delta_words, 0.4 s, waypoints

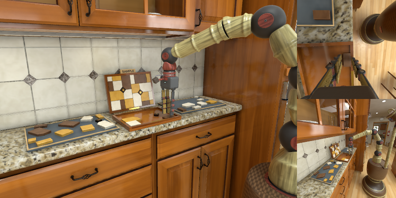R 101 297 974, 0 100 0, 52 0 -85, 33. Base. Camera 351, 0 23 97, 100 2 0

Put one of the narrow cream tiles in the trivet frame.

R right 74 up 20 away 73 ccw 1 B500500500
